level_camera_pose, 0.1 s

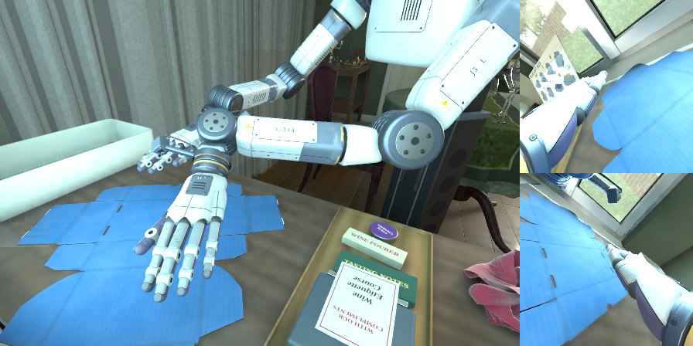R -181 315 576, -20 95 -23, -63 -31 -71, 28, tips 55 104 74, 27 141 100, 4 153 102, -18 145 98, -40 121 88. L -107 315 296, -4 95 -31, 12 31 94, 28, tips 56 -104 74, 26 -140 101, 5 -153 102, -18 -145 97, -39 -121 88. Camera 1099, 1 47 88, 100 -2 0
R455579394480595477437469429028t500500500i500500500m500500500r500500500l500500500 L473579324496595469512531594028t500500500i500500500m500500500r500500500l500500500

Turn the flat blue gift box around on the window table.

R455584394480595477437469429028t500500501i500503496r500499501l499502497 L473584324496595470512531594028i500498497l499498497
